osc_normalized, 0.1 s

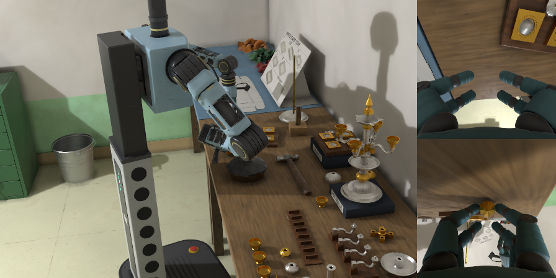R 295 10 32, 60 52 -61, -66 75 -1, 24, tips 19 -18 132, 19 22 132, -19 17 131, -19 -17 131. L 396 222 76, 0 0 -100, -39 -92 0, 34, tips 19 25 110, 19 -25 109, -19 -25 110, -19 25 110. Base. Camera -417 -1636 967, 32 84 -45, 92 -38 -6

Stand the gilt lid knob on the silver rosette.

[0.000, 0.000, 0.000, 0.000, 0.000, 0.000, 0.86, 0.000, 0.057, -0.023, 0.000, -0.093, -0.035, 0.000, -0.083, -0.038, 0.000, 0.088, -0.038, 0.000, 0.000, 0.000, 0.000, 0.000, 0.000, 0.39, 0.000, 0.000, 0.000, 0.000, 0.000, 0.000, 0.000, 0.000, 0.000, 0.000, 0.000, 0.000, 0.000, 0.000, 0.000]
